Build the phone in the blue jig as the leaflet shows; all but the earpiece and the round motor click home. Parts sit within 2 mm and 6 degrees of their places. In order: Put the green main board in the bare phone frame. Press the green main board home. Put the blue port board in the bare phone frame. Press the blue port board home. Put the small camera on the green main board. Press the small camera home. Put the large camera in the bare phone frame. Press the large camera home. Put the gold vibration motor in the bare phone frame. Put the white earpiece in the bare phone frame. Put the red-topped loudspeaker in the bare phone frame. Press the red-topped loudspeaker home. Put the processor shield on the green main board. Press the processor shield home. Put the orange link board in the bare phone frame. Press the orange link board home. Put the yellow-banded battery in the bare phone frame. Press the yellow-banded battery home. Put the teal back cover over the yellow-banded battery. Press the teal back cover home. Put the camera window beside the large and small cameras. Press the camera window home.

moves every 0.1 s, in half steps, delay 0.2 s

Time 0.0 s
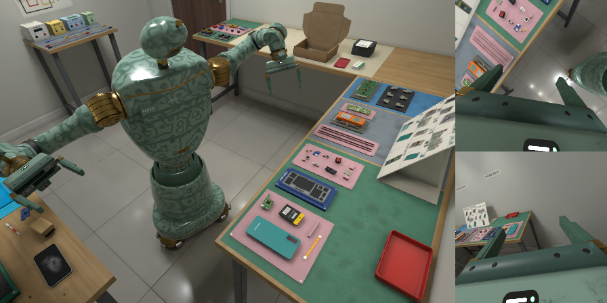C542 R396620351589507456455506411110e315654427 L554641497523590464406530516110e528618582

hold
R499494503 L498494501e493486505
R499482503e503496497 L499482503e485460510
R497468503e506486493 L499468503499500498500e480434514
R497454503497500499500e504474494 L497456503e482422513
R497446503e502462493 L497446503e485420510
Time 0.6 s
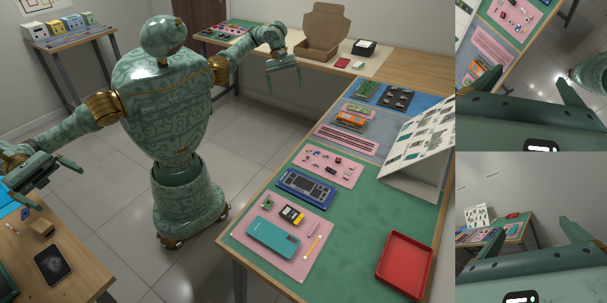C542 R396618351589507456455506411110e315654427 L554638497523590464406530516110e526614583

R498450501e499460492 L501450502498500501500e489428506
R500452500e500460494 L502454499e493436505
R500456500e500462496 L500458500e497442503
R500460500e499460498 L500458500e497442503
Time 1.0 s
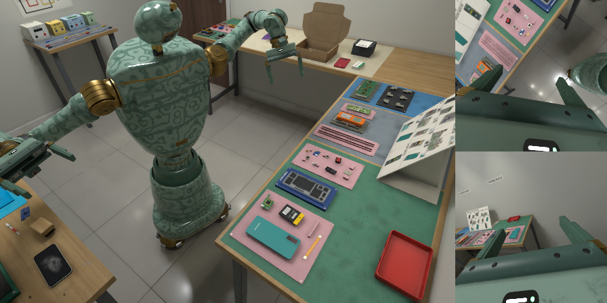C542 R396607351589506456455505411110e316647425 L553627497523590463406530516110e523598585

R500458500e499458498 L500456500e497442503
R500458500e499458498 L500458500e499442503
R500458500e499458498 L500458500e498440501
R500458500e499458498 L500458500500500500500e498438501
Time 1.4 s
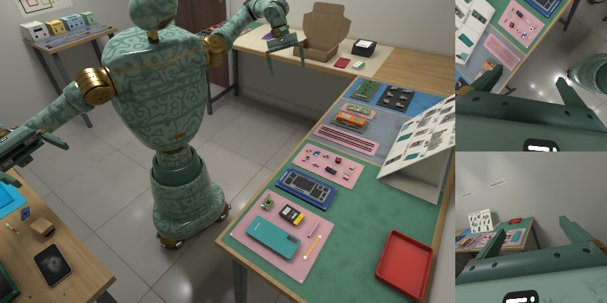C542 R396597351590506456456505411110e316638424 L553618497523590463406530516110e523585586

R499464498503500501500e502462499 L502462499e496438501
R501472497e503466501 L502470499e496440501
Re503484501 L501486497500500500500e495456498
Le495478498
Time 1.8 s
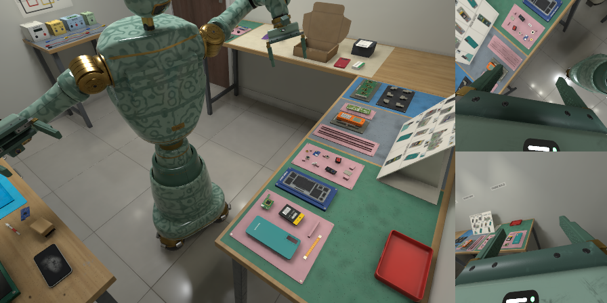C542 R396589351590507456456506411110e316629424 L554609497523590463406530516110e522571586

R499500498
L500496500500500500500
hold
L499498503
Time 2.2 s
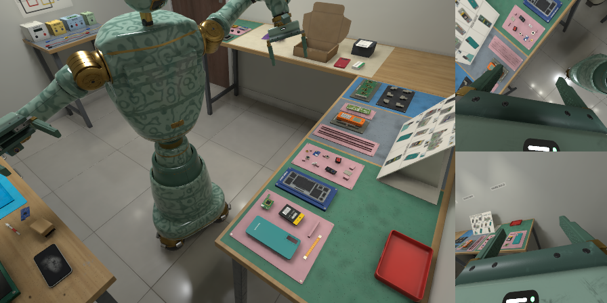C542 R396589350590507456456506411110e316627424 L554609497523590464406530516110e521565586

R500498500 B501500501
B504501503
B508503506
B512504508
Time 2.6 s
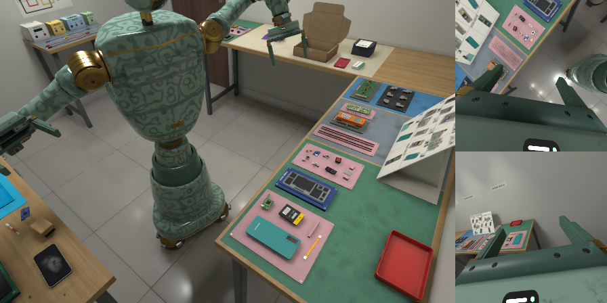C542 R397588350590507456456506411110e316627424 L554608497523590464406530516110e521565586

B516505511
B520505514
B523506516
B526508518
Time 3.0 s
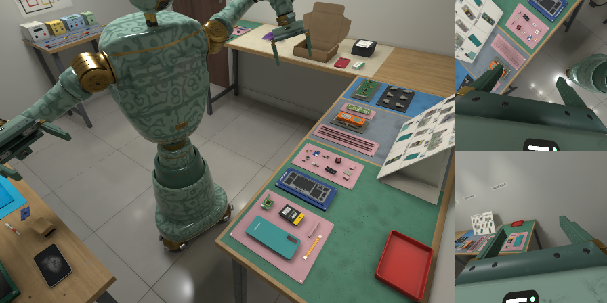C542 R406588346591507459458506409110e322627418 L559608497524590464405530513110e523565585

B529509520
B531509522
B532510523
B534510523
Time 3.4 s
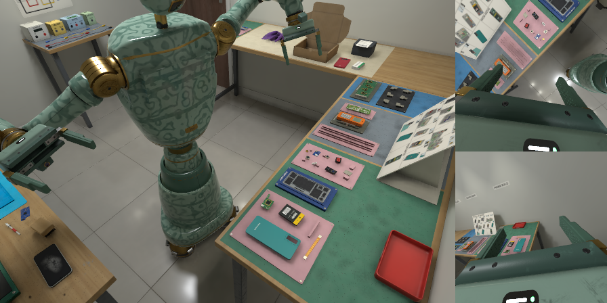C542 R425588338593507464464506407110e336627406 L569608498526590466405530508110e528565584

B534510524
B534511524
B534511524
B534510524
